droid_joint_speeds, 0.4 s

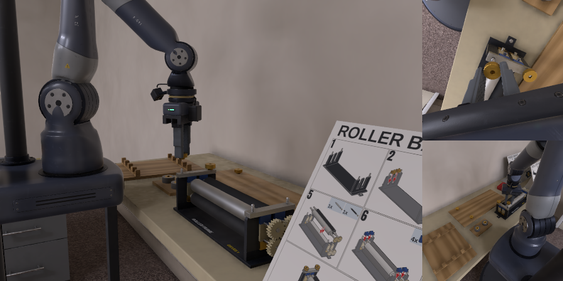R joints 34 14 121 0 46 -164, 288 -153 152, 0 0 -100, 77 64 0, 26. Torso joints 496. Base. Camera -94 -979 337, 48 86 -17, 87 -49 0

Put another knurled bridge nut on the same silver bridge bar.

[0.00, 0.05, 0.01, 0.01, -0.05, -0.01, 0.86, 0.000, 0.000, 0.000, 0.000]
